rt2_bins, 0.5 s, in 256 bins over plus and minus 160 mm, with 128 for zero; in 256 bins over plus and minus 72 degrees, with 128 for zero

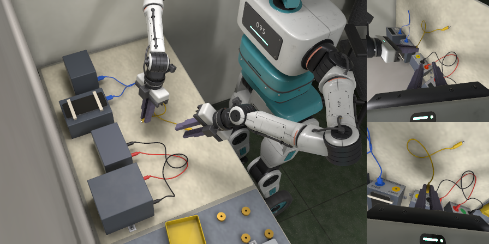R 532 -79 105, 23 3 -97, -17 99 -1, 11. L 467 79 179, 45 -55 -71, -45 54 -71, 30. Base. Camera 874 779 1354, -29 -50 -81, -88 48 2

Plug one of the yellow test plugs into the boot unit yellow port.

0 172 116 90 130 125 106 255 128 128 128 128 128 128 196 128 128 128
